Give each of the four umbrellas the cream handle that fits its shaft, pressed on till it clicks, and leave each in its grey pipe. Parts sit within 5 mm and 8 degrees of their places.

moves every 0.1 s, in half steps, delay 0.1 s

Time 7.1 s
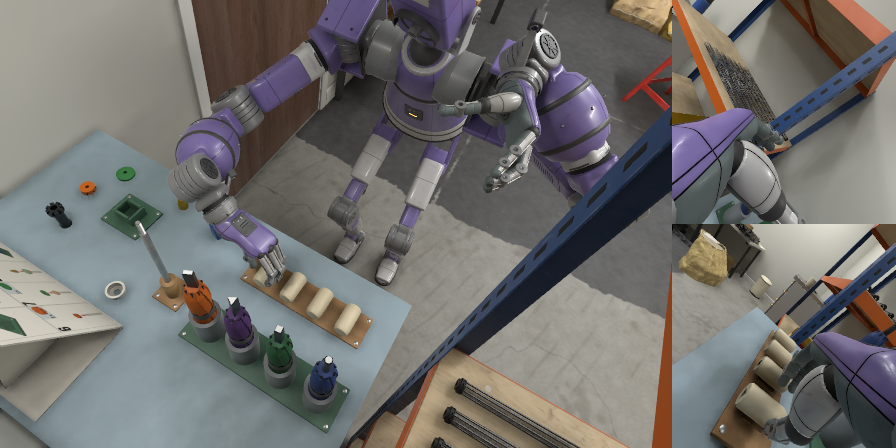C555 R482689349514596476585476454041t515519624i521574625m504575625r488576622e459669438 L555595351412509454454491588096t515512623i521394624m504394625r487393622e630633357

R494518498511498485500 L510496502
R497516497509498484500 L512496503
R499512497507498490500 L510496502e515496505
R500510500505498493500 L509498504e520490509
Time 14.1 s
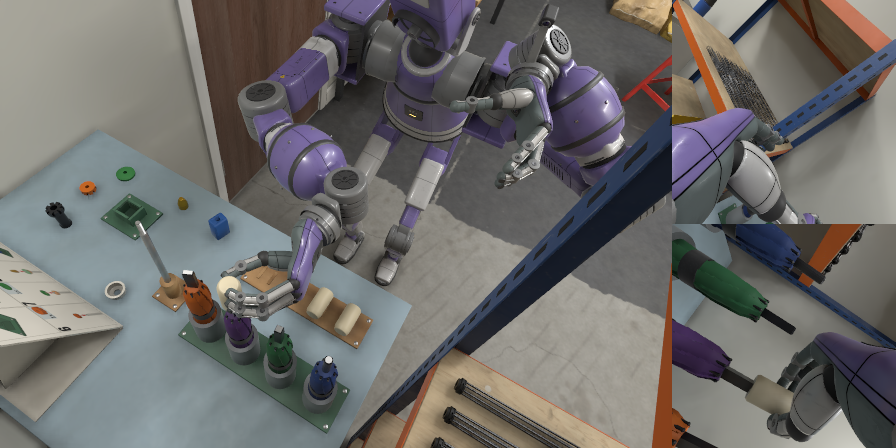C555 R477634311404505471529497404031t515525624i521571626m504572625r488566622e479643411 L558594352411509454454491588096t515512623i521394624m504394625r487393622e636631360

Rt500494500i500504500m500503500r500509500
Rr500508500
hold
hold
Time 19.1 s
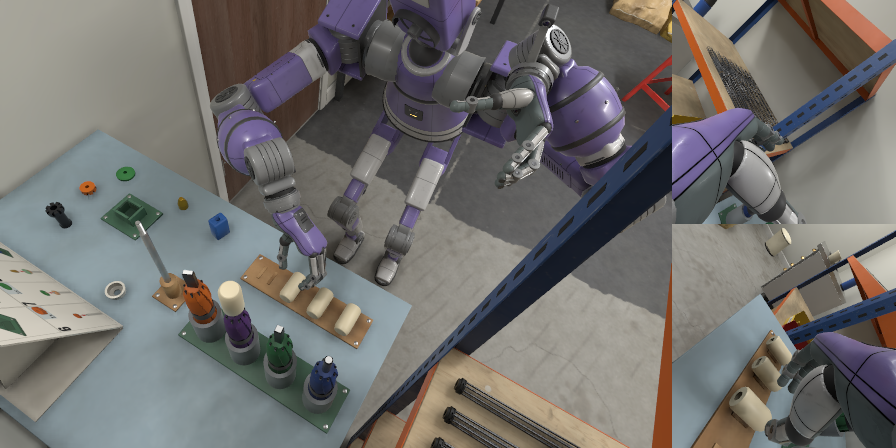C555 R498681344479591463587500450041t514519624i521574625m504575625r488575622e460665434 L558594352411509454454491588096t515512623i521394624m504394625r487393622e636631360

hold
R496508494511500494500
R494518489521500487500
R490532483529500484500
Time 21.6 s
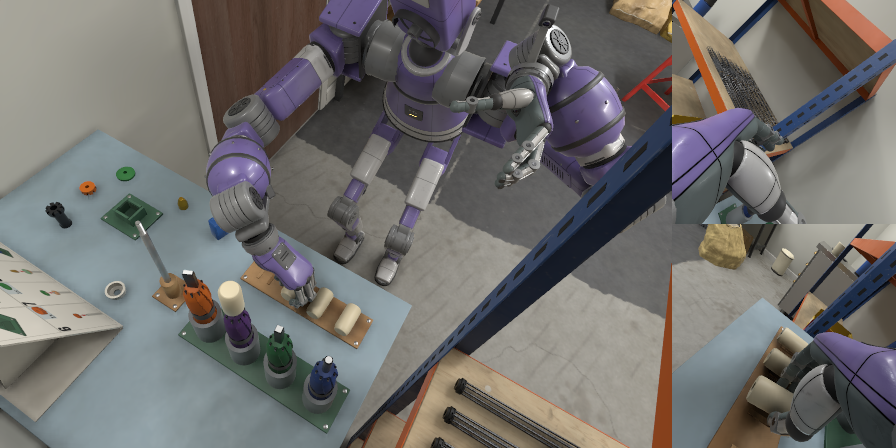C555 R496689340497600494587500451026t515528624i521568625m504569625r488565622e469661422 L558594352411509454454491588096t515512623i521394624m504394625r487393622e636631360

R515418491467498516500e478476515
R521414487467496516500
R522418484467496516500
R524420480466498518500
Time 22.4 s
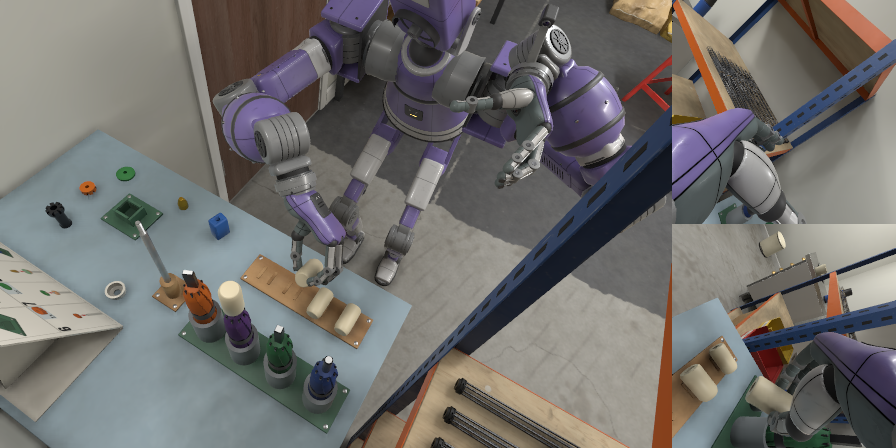C555 R504655332476581447589497455026t515528624i521568625m504569625r488563622e465652423 L558594352411509454454491588096t515512623i521394624m504394625r487393622e636631360

R529430458466498518500
R529434454467498516500
R526438450465496515500
R522442444464496517500
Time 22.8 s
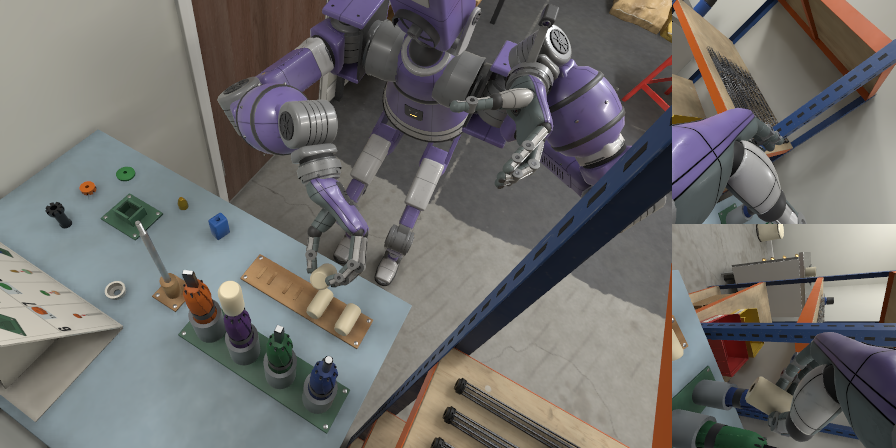C555 R510640323469562428591497458026t515527624i521567625m504569625r488563622e469647418 L558594352412509454454491588096t515512623i521394624m504394625r487393622e636631360

R520446439464498517500
R516456433466498518500
R510466426466496518500
R500486426464496517500
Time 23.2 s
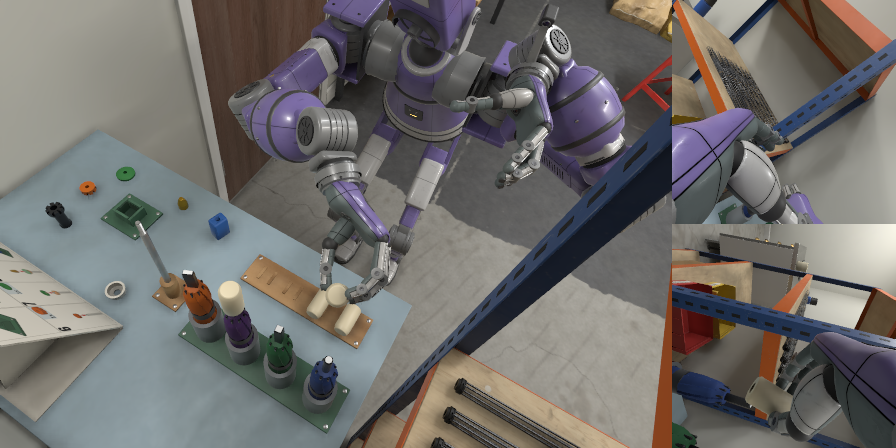C555 R514627309464538415592498460026t515527624i521567625m504569625r488563622e476644413 L558594352412509454454491588096t515512623i521394624m504394625r487393622e636631360

R491506431464498517500
R485524445467498516500
R487530464473498512500
R491530481483498508500
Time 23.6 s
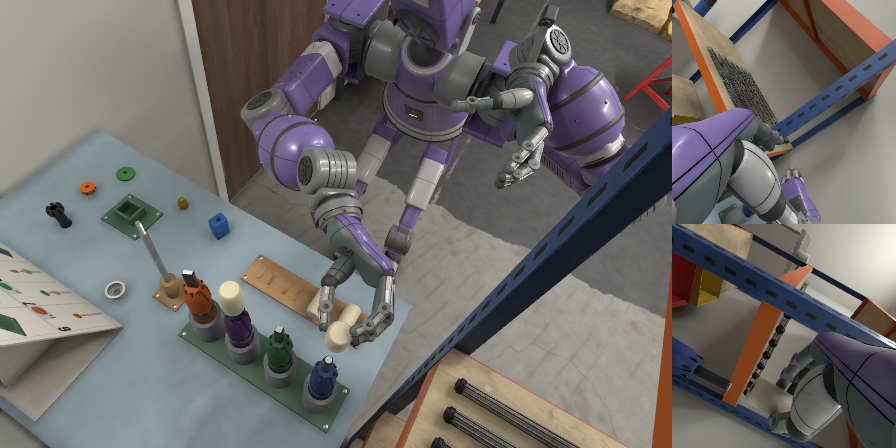C555 R513626295463512408593499463026t515527624i521567625m504569625r488563622e482647410 L558594352412509454454491588096t515512623i521394624m504394625r487393622e636631360

R495520491
R497508497m501494498
hold
hold
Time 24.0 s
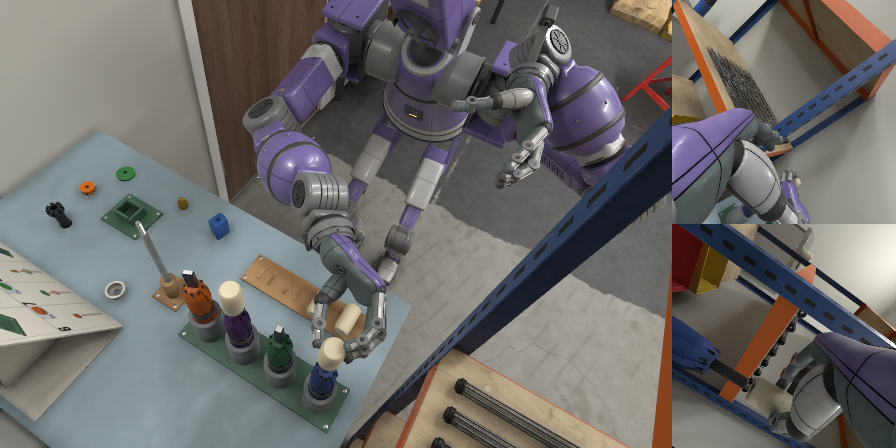C555 R512630292463504407593500463026t515527624i521567625m504569625r488563622e482651410 L558594352411509454454491588096t515512623i521394624m504394625r487393622e636631360

hold
R499504506492500499500
R498508510486500496500
R497508507
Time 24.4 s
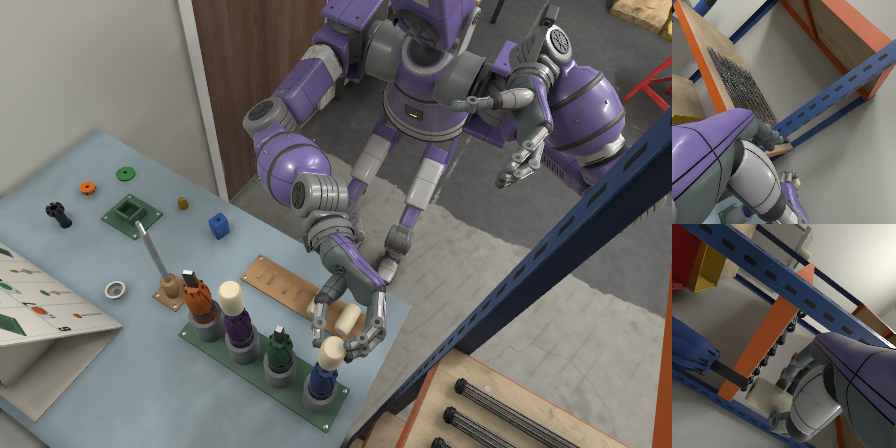C555 R512631293464501407593498464026t515527624i522567625m505569625r488563622e482652410 L558594352411509454454491588096t515512623i521394624m504394625r487393622e636631360

R499504502
R500506500
R500510500
R500510500
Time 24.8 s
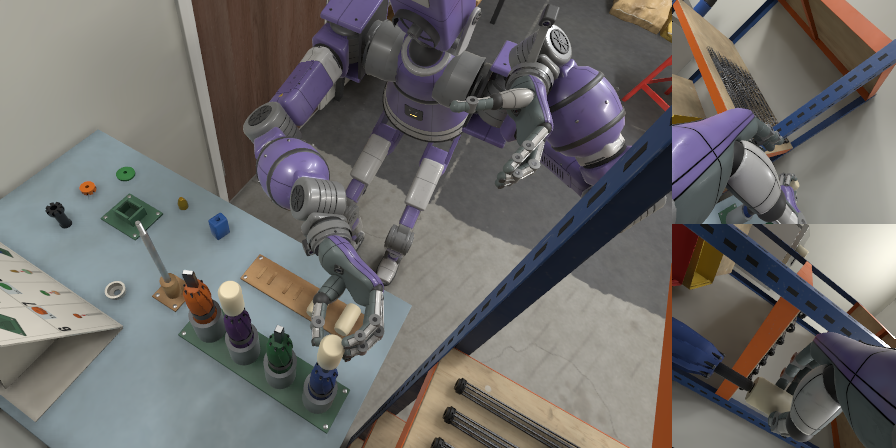C555 R512632293464499407593496464026t515527624i522567625m505569625r488563622e482656411 L558594352411509454454491588096t515512623i521394624m504394625r487393622e636631360

R500510500
R500510500
R500508500
Rt502514497
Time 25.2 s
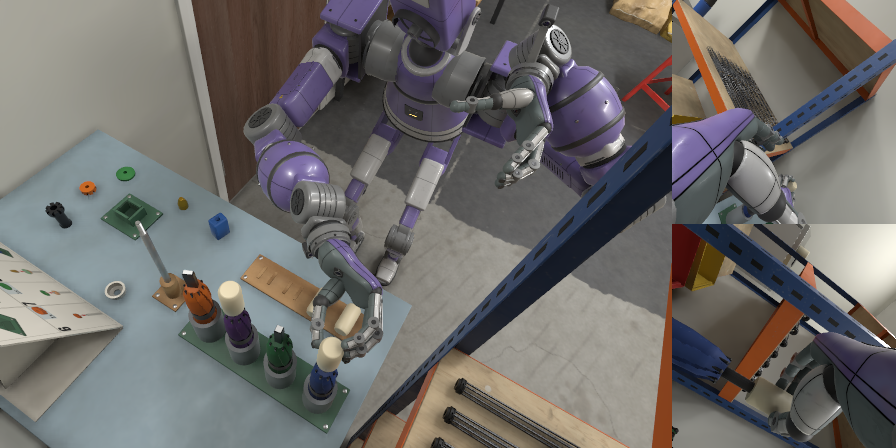C555 R512634293464499407593496464026t515527624i522567625m505569625r488563622e482658411 L558594352411509454454491588096t515512623i521394624m504394625r487393622e636631360

R500502500
hold
hold
R500510500t501511497i499493498m500496498
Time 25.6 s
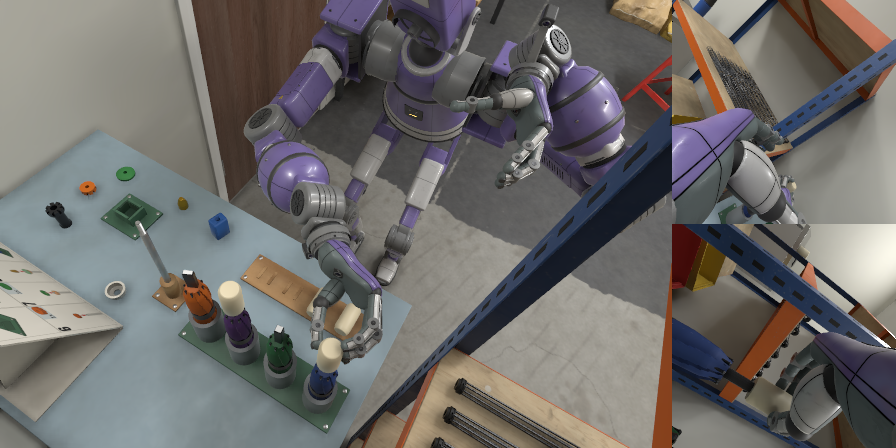C555 R512634293463499407593496464026t515527624i522567625m505568625r488563622e482658412 L558594352411509454454491588096t515512623i521394624m504394625r487393622e636631360

R500518500t500504499i500498499m500499499
R500516500t500499500i500501500m500501500r500501500
R500504500t500499500i500501500m500501500r500502500
R500492500513500495500t500498500i500502500m500502500r500503500
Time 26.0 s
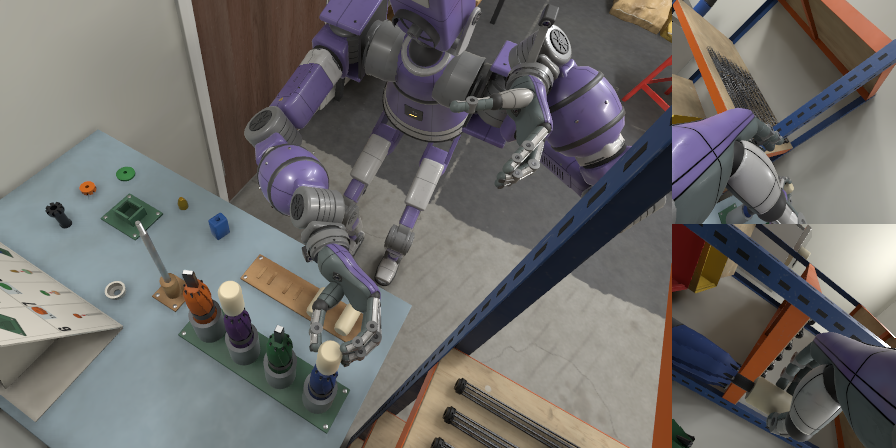C555 R512637293464499407593496464029t516525624i521569625m505569625r488564622e482660412 L558594352411509454454491588096t515512623i521394624m504394625r487393622e636631360

R498480499528500490500t500498500i500502500m500503500r500503500
R494454498535500489500t500494500i500505500m500505500r500507500
R492434499536500487500r500509500
R487432499536500487500i500503500
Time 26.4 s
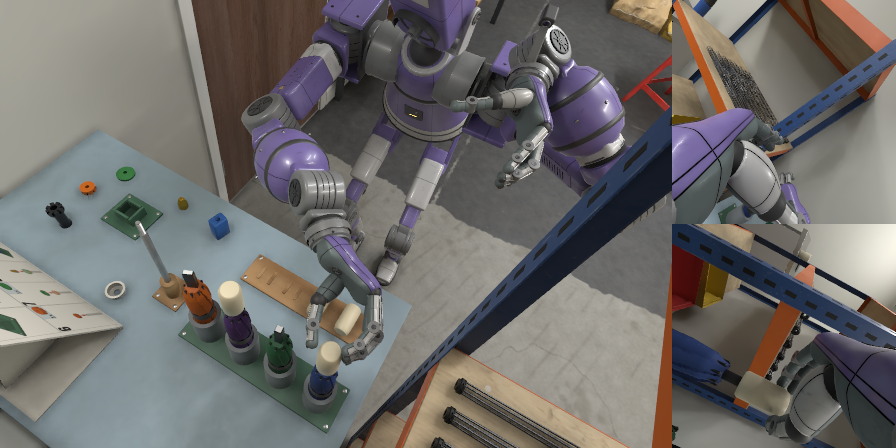C555 R511631293464519409593497463037t515521624i521573625m505573625r488570622e481650410 L558594352411509454454491588096t515512623i521394624m504394625r487393622e636631360

R482450501536498487500
R478472501536498487500
R478490499533498488500e541428492
R485502500529500489500
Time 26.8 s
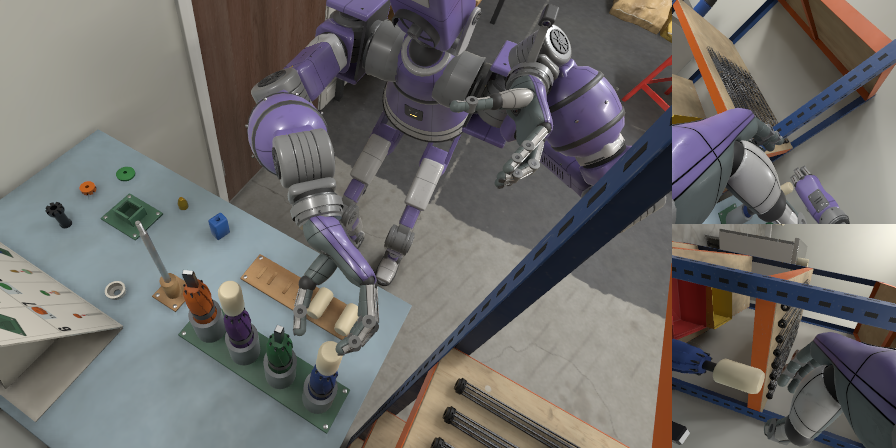C555 R507623293468545417593499463041t515519624i521574625m505575625r488575622e487632407 L558594352412509454454491588096t515512623i521394624m504394625r487393622e636631360

R488506497524502491500
R493514497523500493500
R496516500515500496500
R499522502
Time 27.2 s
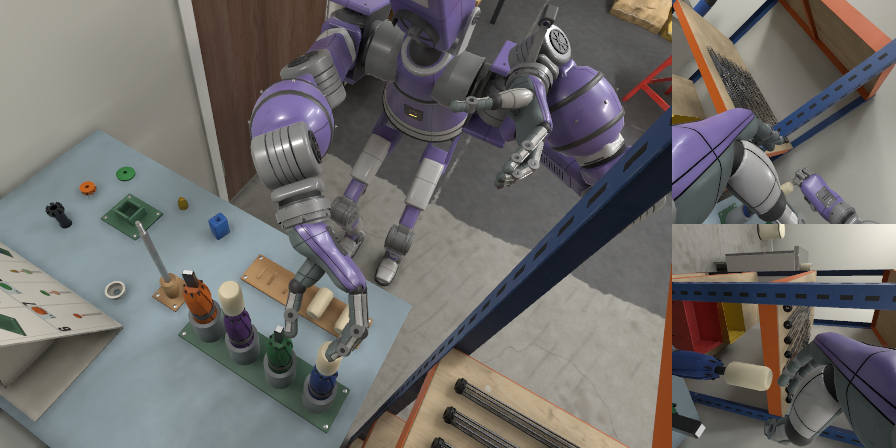C555 R505626293471561426593500464041t515519624i521574625m505575625r488575622e501619404 L558594352412509454454491588096t515512623i521394624m504394625r487393622e636631360

R494528499503502499500
R496530500e468522504
R498534499e470522504
R494542498e472522503
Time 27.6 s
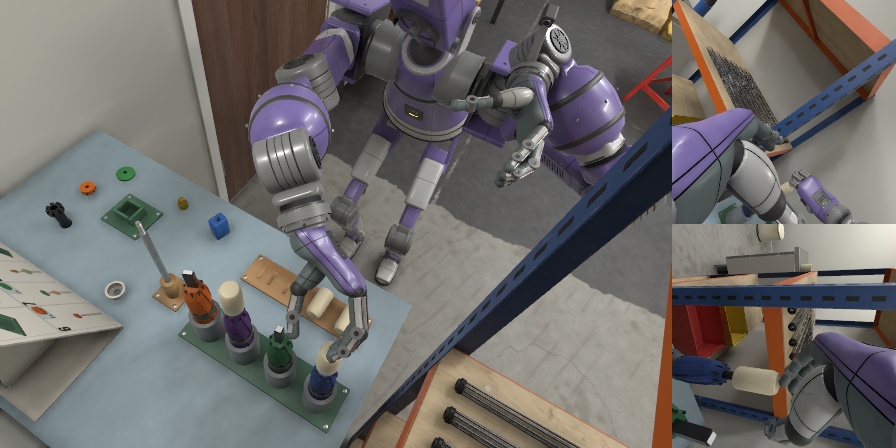C555 R505628294472561426593499463041t515519624i519574625m505575625r488575622e499621404 L558594353411509454454491588096t515512623i521394624m504394625r487393622e636631360

R493546495i502501501e482518501
R493548495i504500501e488516503
R493546495
Ri507499501
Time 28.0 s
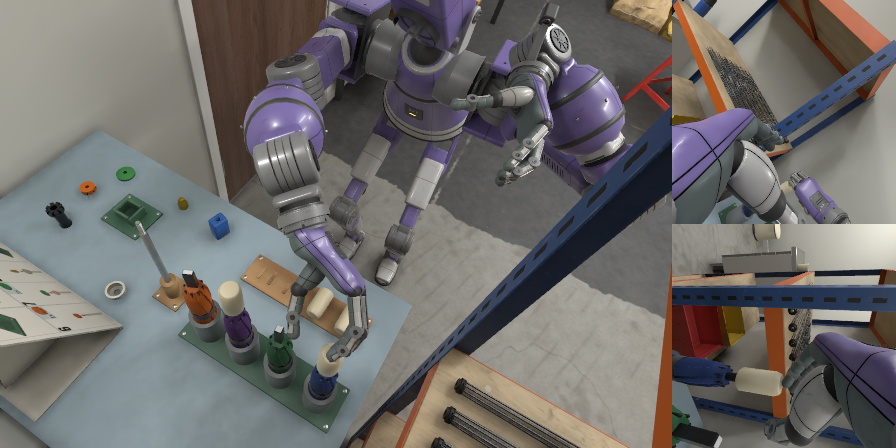C555 R506630294473559424593496463042t515519624i515576624m504575625r488575622e493623406 L558594353411509454454491588096t515512623i521394624m504394625r487393622e636631360

Ri508499502m500499500
R494544493i508498502
Ri509498502
R494528493i510498501
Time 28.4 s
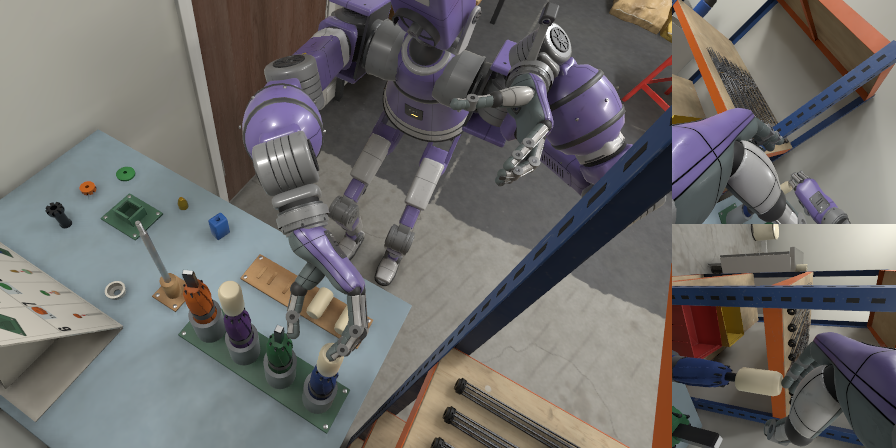C555 R505629294473559424593495463042t515519624i515575625m503575625r488575622e493623406 L558594353411509454454491588096t515512623i521394624m504394625r487393622e636631360

R492500492i510498501
R497484497i509497500
R508486512i507498500e492480509
R514490528505502504500i505499500
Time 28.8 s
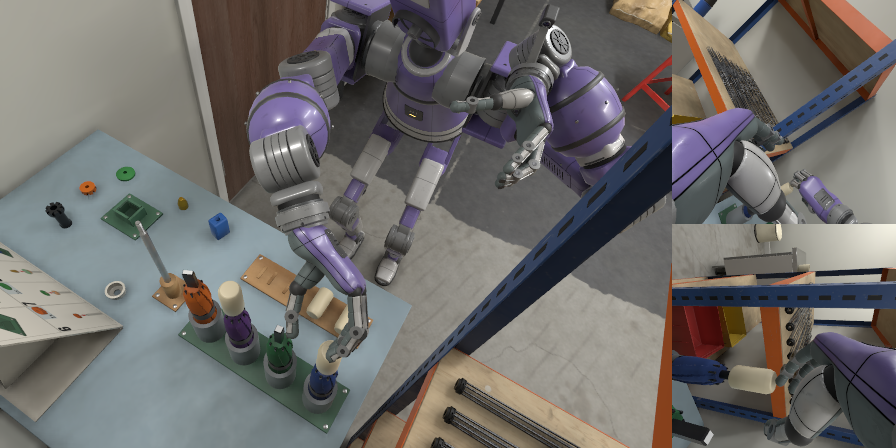C555 R505627294472562426593498463041t515519624i525573626m504575625r488575622e499619405 L558594352412509454454491588096t515512623i521394624m504394625r487393622e636631360

R516496538504502500500i498501500
R529510548508502497500i494502499
R542532564514504493500
R544554574517504492500i497501500
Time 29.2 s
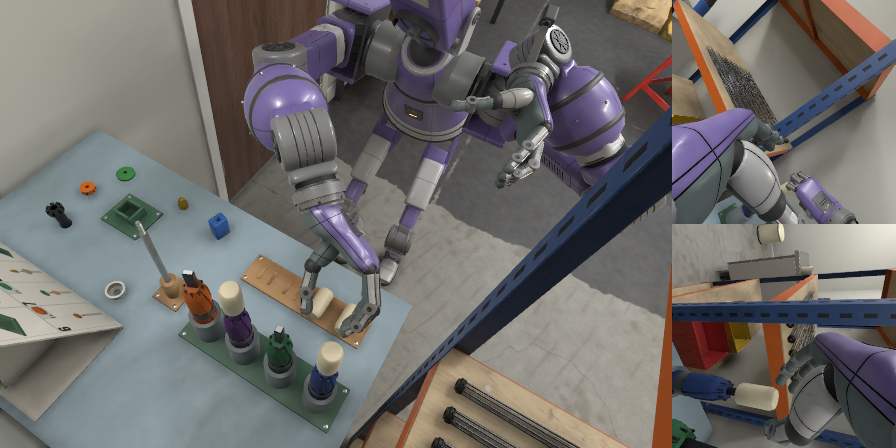C555 R510628303471565430592500462041t515519624i523574625m504575625r488575622e486619410 L558594352411509454454491588096t515512623i521394624m504394625r487393622e636631360

R544568574519506491500
R541578566519506491500e458516526
R539586556520506489500e468518519
R533592549520504489500e478524510
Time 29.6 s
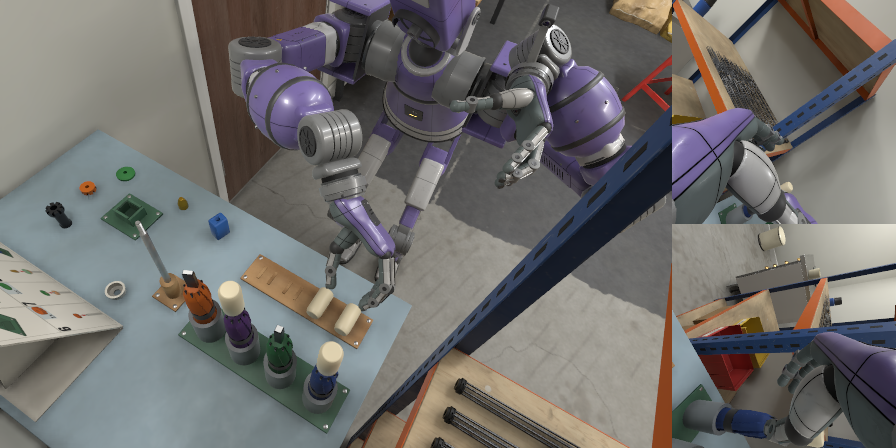C555 R519642318472575440590499457041t515519624i521575626m504575625r488575622e475622416 L558594352411509454454491588096t515512623i521394624m504394625r487393622e636631360

R527596542519504491500e482532507
R524602535519506491500e488538502
R519602526519506491500e495542496
R513594515517506490500e501538494
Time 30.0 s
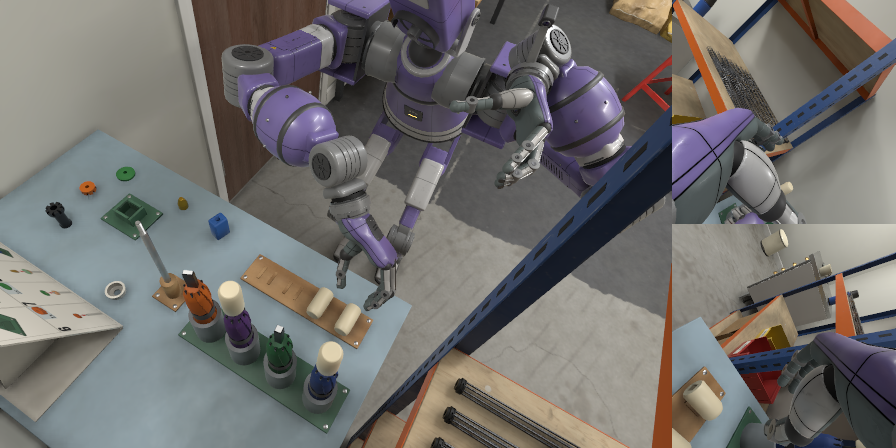C555 R525663327475584452589499453041t515519624i521575626m504575625r488575622e470628418 L558594352411509454454491588096t515512623i521394624m504394625r487393622e636631360

R504588506517506490500
R501562498514504493500
R499542497508502497500
R499520497
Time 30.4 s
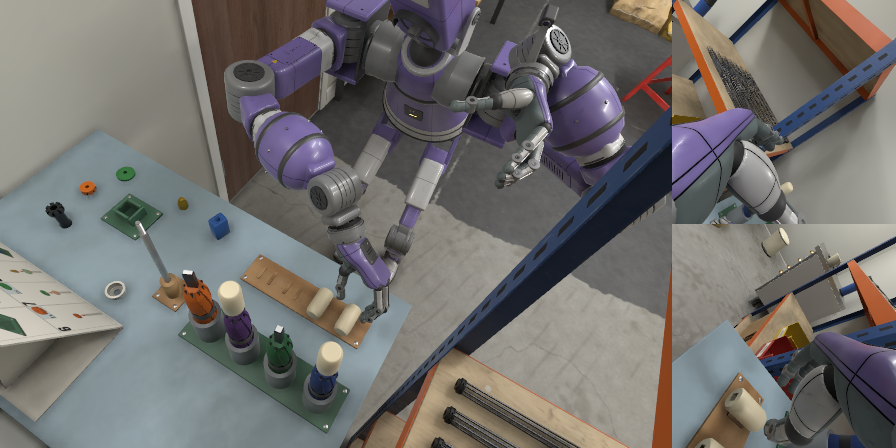C555 R526680328479590463587500450041t515519624i521575626m504575625r488575622e471636416 L558594352411509454454491588096t515512623i521394624m504394625r487393622e636631360

R498506499503500499500
hold
R500500500500500500500
hold
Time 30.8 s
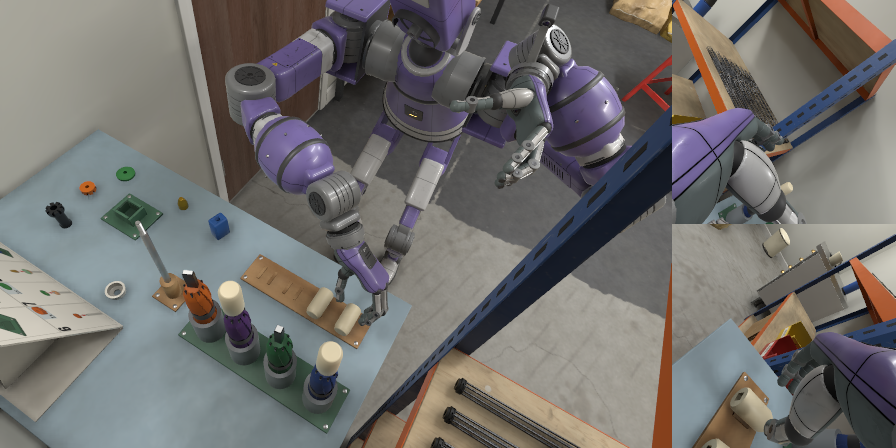C555 R526681328479591464587500450041t515519624i521575626m504575625r488575622e471638416 L558594352411509454454491588096t515512623i521394624m504394625r487393622e636631360

hold
R496508494509500493500
R493518486520500489500
R490532483529500484500
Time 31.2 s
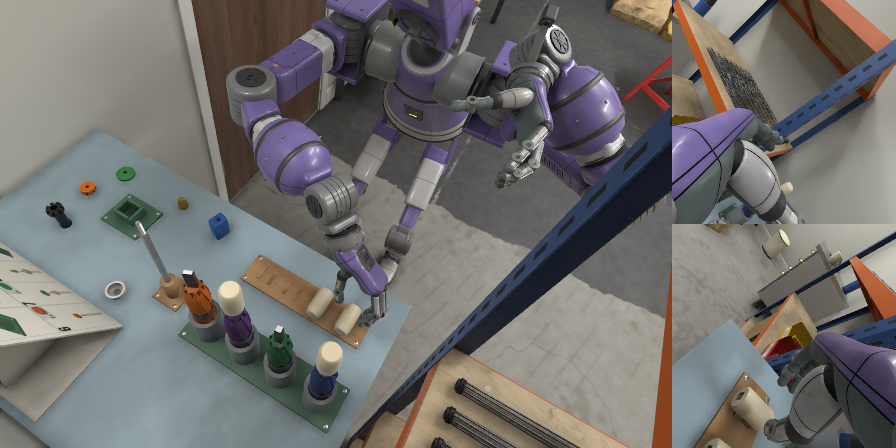C555 R525683328482593468587500450041t515519624i521575626m504575625r488575622e472638416 L558594352411509454454491588096t515512623i521394624m504394625r487393622e636631360

R489538480532500481500
R490540483533500479500
R494536489530500480500
R496528494523502486500
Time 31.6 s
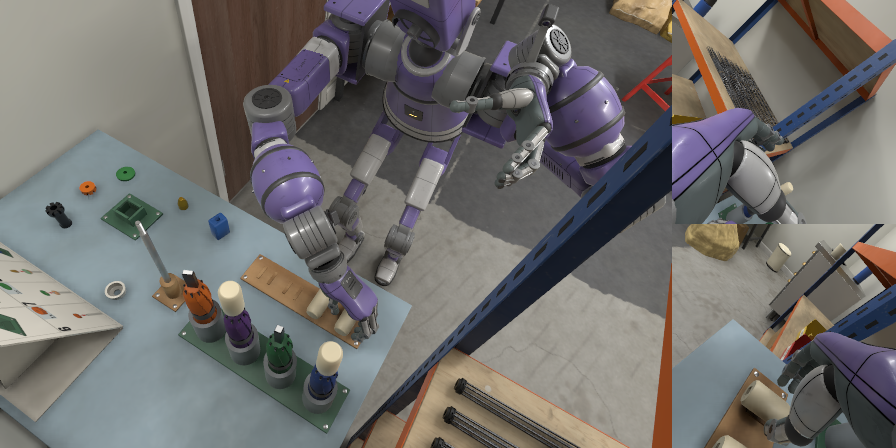C555 R524691325495599491587500450041t515519624i521575626m504575625r488575622e481644410 L558594352412509454454491588096t515512623i521394624m504394625r487393622e636631360

R497516497514502493500
R499508497506500496500
R498502499503500499500
R498500499
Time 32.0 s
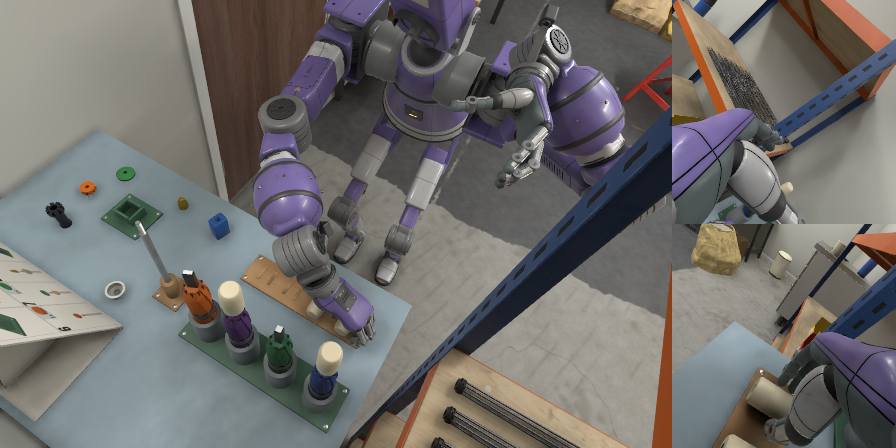C555 R524694324501600500587499450041t515519624i521575626m504575625r488575622e489647406 L558594352411509454454491588096t515512623i521394624m504394625r487393622e636631360

hold
Rt500502500i500497500m500498500r500497500
Rt500508500i500491500m500492500r500491500
Rt500502500i500497500m500498500r500494500
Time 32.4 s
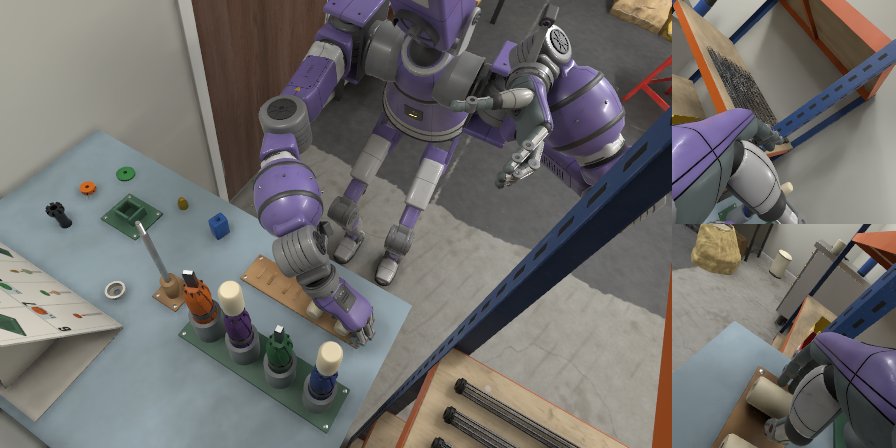C555 R524694324500600500587500450039t516520624i521573626m504573625r488573622e489647406 L558594352411509454454491588096t515512623i521394624m504394625r487393622e636631360

Rt500506499i500497499m500499500r500495500
Rt500512497i500494498m500498499r500496500
Rt501518496i499490498m500495499
hold
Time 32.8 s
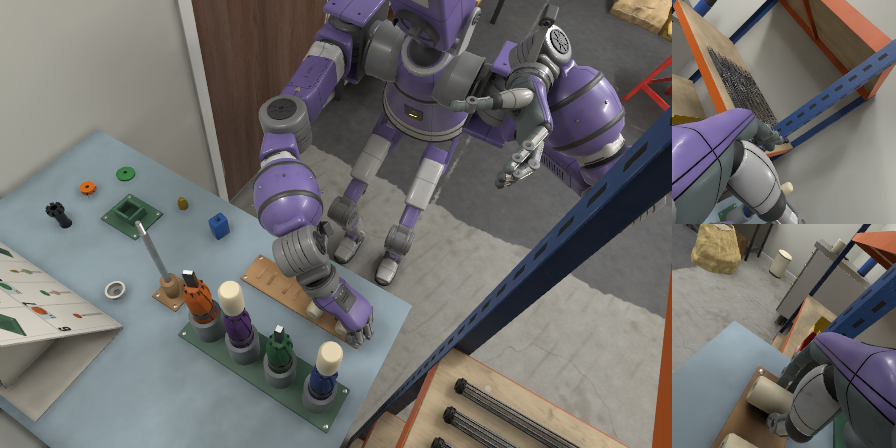C555 R524694324500600500586500450028t515526623i521568625m504570625r488566622e489647406 L558594352411509454454491588096t515512623i521394624m504394625r487393622e636631360

R500492500497500501500t501514497
R502482501492498503500i500490498m501495499
R499462502481498509500t501515496i500488497m501494498r500498500
R498444504470496513500e444468528
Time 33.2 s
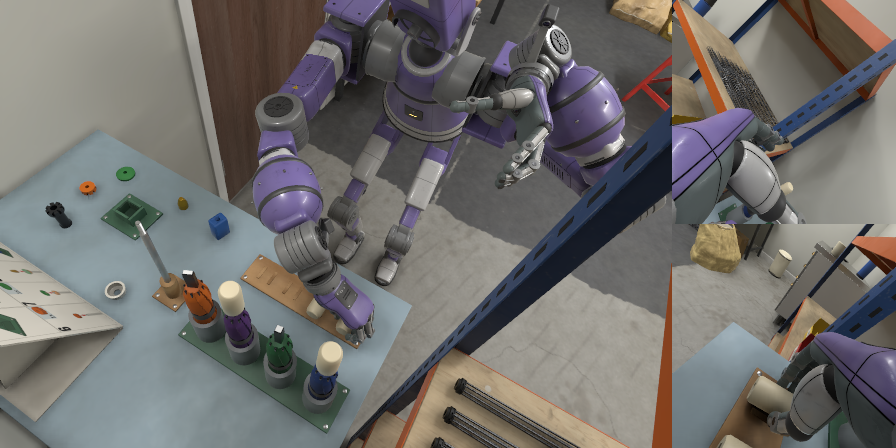C555 R524691324498600496587500451027t515527624i521568626m504569625r488565622e487646406 L558594352411509454454491588096t515512623i521394624m504394625r487393622e636631360

R497430507468496514500
R495422507465496515500m500495499r500497499
R491422505465496515500
R489422504467496516500
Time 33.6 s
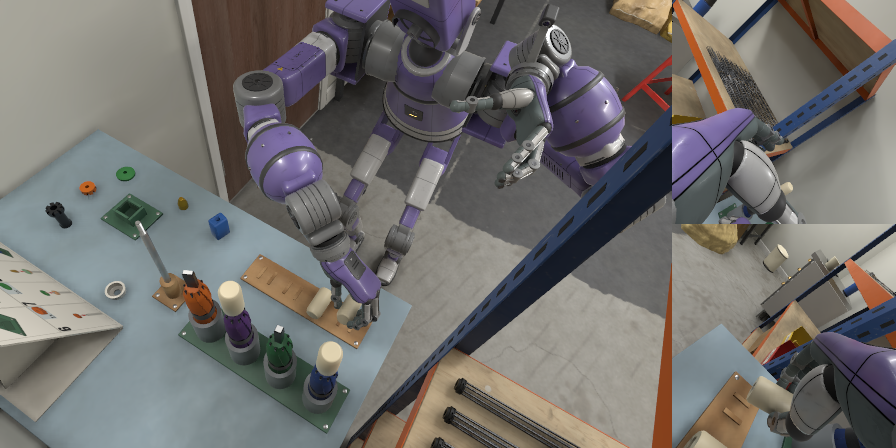C555 R522676324488595471588497453027t515527624i521568625m504569625r487563622e476639413 L558594352411509454454491588096t515512623i521394624m504394625r487393622e636631360

R488420503467496516500e471458527
R485422500467496516500e472462529
R481422498465496515500e475466528
R479424498465494515500e477470527
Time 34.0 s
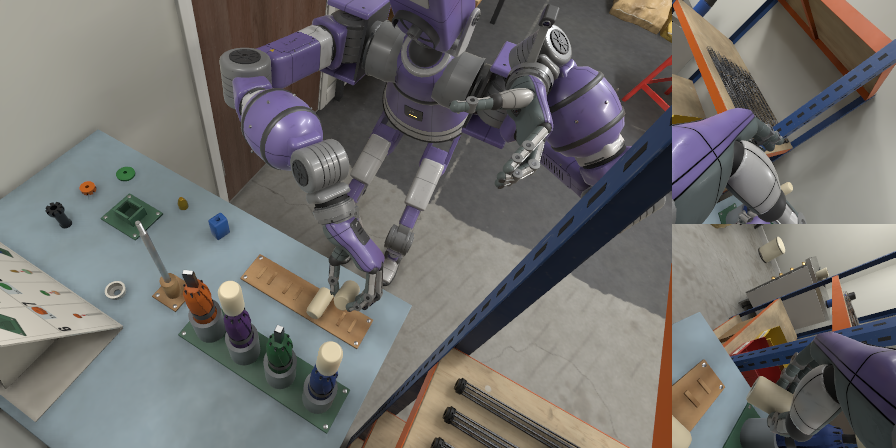C555 R519659324479583449590496457027t515527624i521568625m504569625r487563622e469631418 L558594352411509454454491588096t515512623i521394624m504394625r487393622e636631360

R476424494465494515500
R475432491467496516500
R471430487467496516500
R466432483465496515500
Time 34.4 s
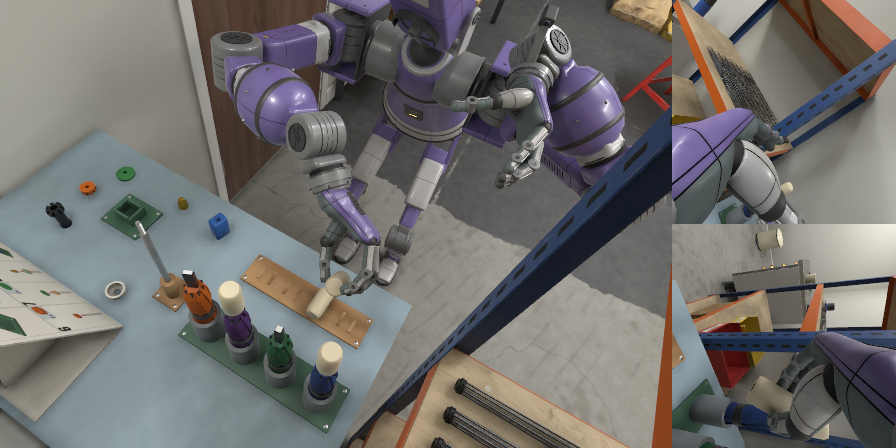C555 R514643322473565429592496461027t515527624i521568625m504569625r487563622e465625424 L558594352411509454454491588096t515512623i521394624m504394625r487393622e636631360

R461436479465496515500
R460444472467496516500
R455454463465496515500e496504505
R450466454465496515500e497508501
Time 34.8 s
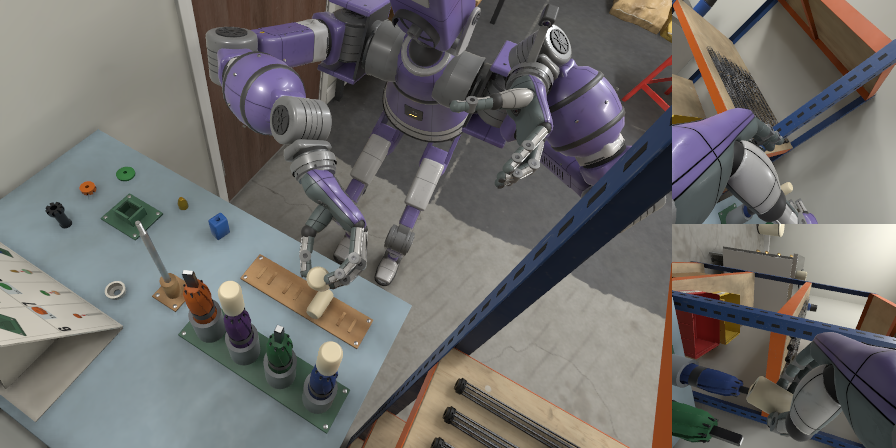C555 R506629316469541414594497465027t515527624i521568625m504569625r487563622e462625427 L558594352411509454454491588096t515512623i521394624m504394625r487393622e636631360

R454488451465496515500e501522494
R459506449465496515500e502536490
R470522459468496514500
R480532472473498512500
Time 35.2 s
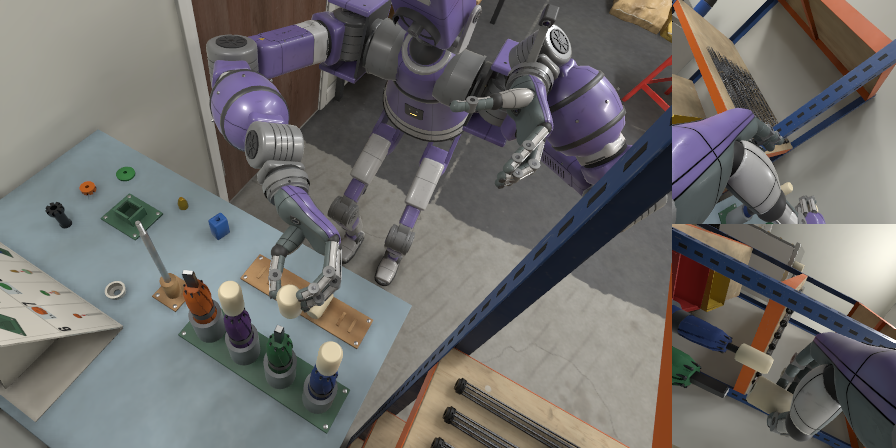C555 R496626305469515406595499468027t515527624i521568625m504569625r487563622e462629426 L558594352412509454454491588096t515512623i521394624m504394625r487393622e637631360

R489524484483498508500
R494516493494500504500
hold
R500504500
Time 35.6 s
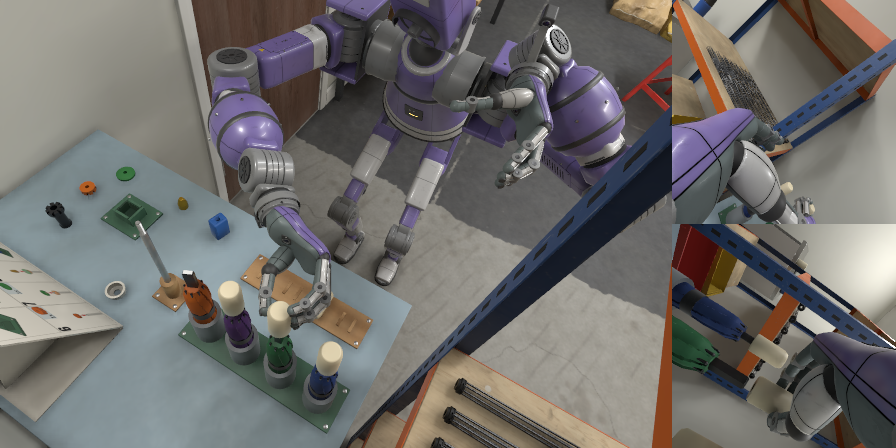C555 R494630302469504405595500469027t515527624i521568625m504569625r487563622e463635424 L558594352411509454454491588096t515512623i521394624m504394625r487393622e636631360

hold
hold
R497504501499500497500
R497508503
R497512501499500497500t502516496m500494498r501500500
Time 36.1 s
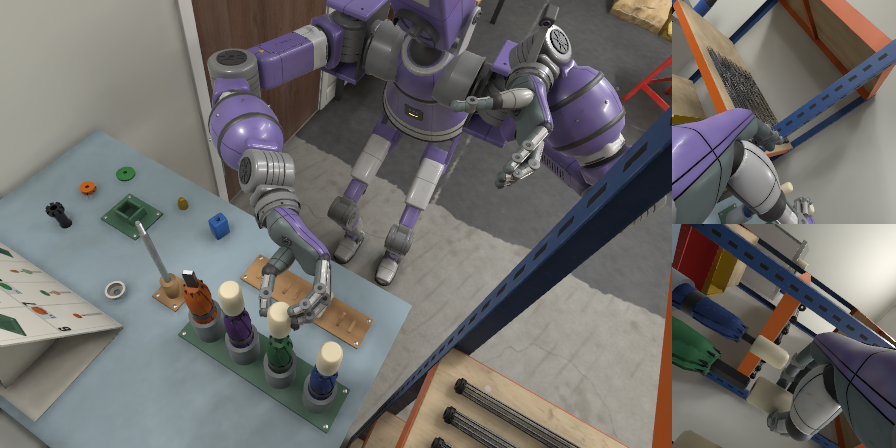C555 R494630302469504405595499469027t515527624i521568625m504569625r487563622e463636424 L558594352411509454454491588096t515512623i521394624m504394625r487393622e636631360

R500510500
R500510500
R500510500
R500510500
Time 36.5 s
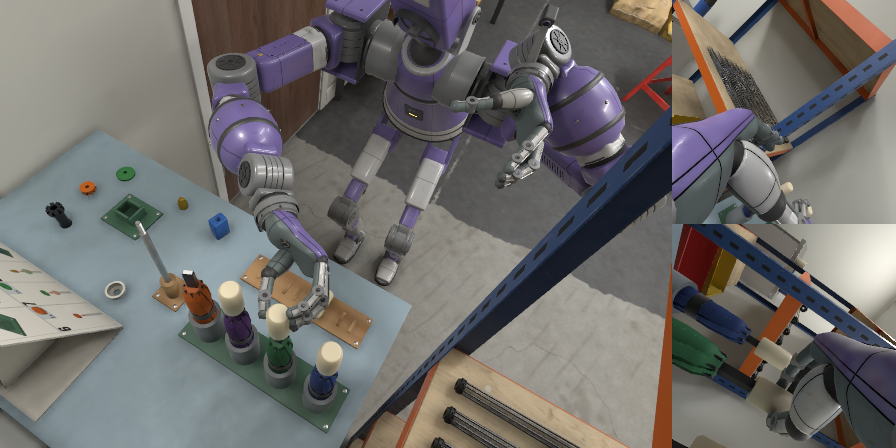C555 R494632302469503405595498469027t516527624i521568625m504569625r488563622e462639425 L558594352411509454454491588096t515512623i521394624m504394625r487393622e636631360

R500508500
hold
R500502500
hold
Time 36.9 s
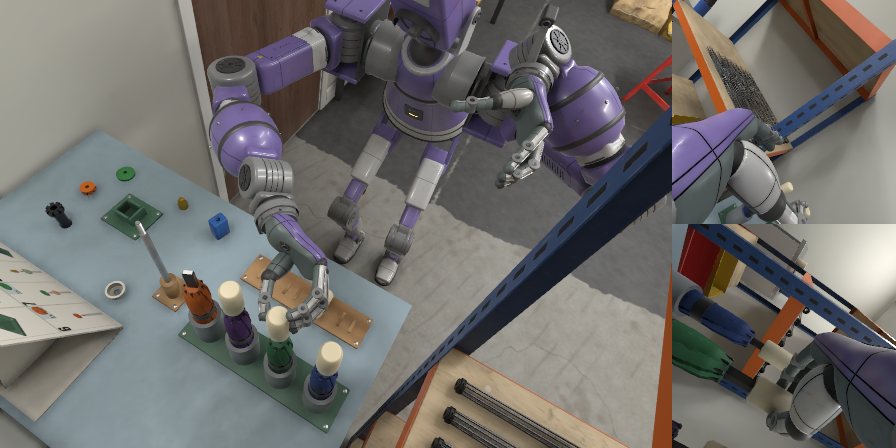C555 R494634302469504405595498469027t516527624i521568625m504568625r488563622e462640425 L558594352411509454454491588096t515512623i521394624m504394625r487393622e636631360

hold
R500510500t500508498i500494499m500497499
R500518500t499500500i500499500m500499500
R500516500t500499500i500501500m500501500r500501500
R500504500503500499500t500499500i500502500m500502500r500502500
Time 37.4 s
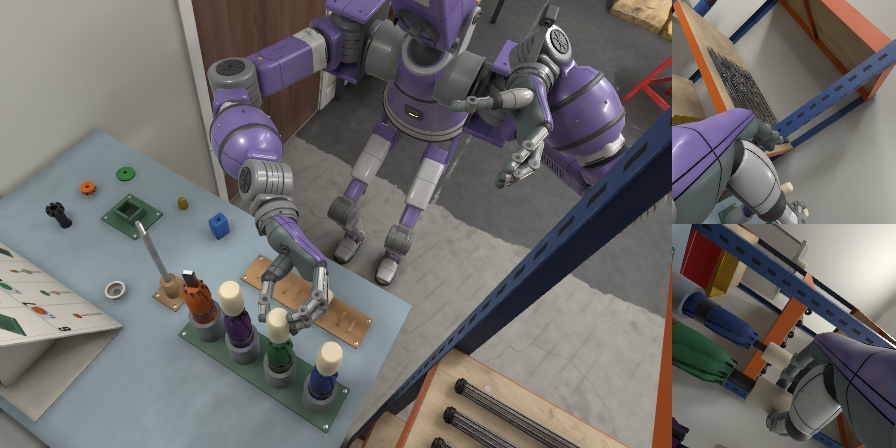C555 R494636302469504405595498469028t516525624i521568626m504569625r488563622e462642425 L558594352411509454454491588096t515512623i521394624m504394625r487393622e636631360

R503494499513500495500t500499500i500503500m500503500r500503500
R499482497525500493500t500498500i500503500m500503500r500503500
R493454497533502490500t500495500i500505500m500505500r500509500e516418494
R489432500533502490500t499495500m500503500r500509500e524446480
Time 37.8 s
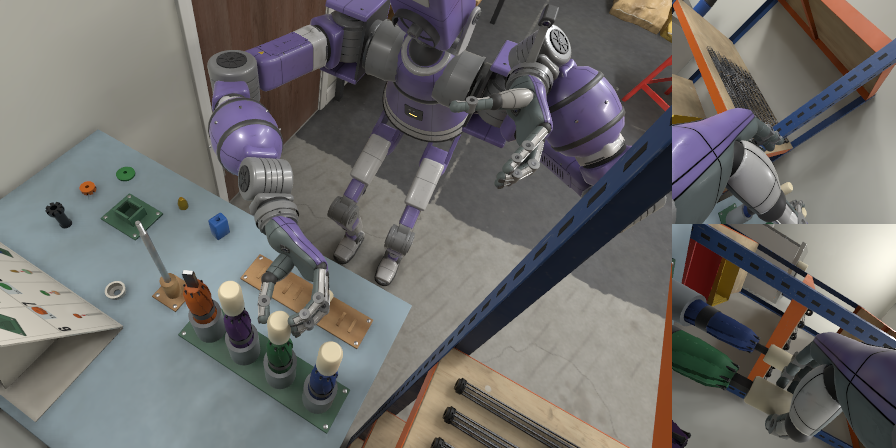C555 R494636302469513406595498469033t516523624i521571626m504572625r488566622e463634424 L558594352411509454454491588096t515512623i521394624m504394625r487393622e636631360

R488434502533498488500e532460477 Le497502497
R484454502535498489500
R480464502533500488500
R480494502533500488500
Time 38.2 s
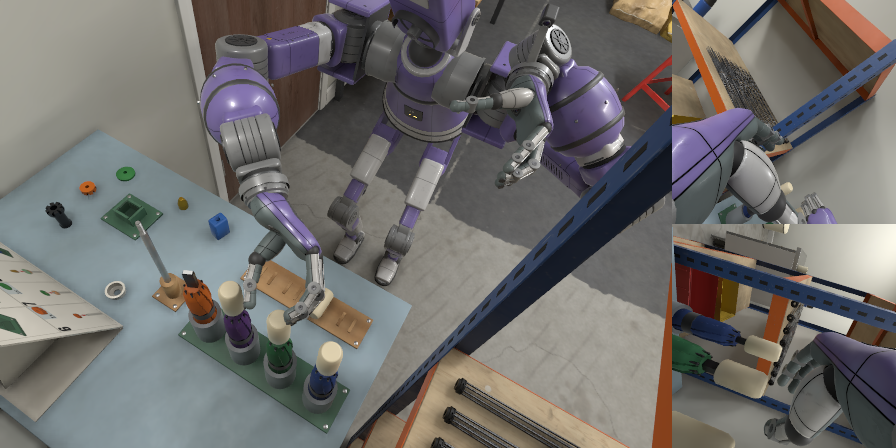C555 R491624302471537412595499469042t515519624i521575626m504575625r488575622e469623420 L558594352411509454454491588096t515512623i521394624m504394625r487393622e636631360

R480506500533500490500
R487518501531500489500
R496522500518500493500
R497528501
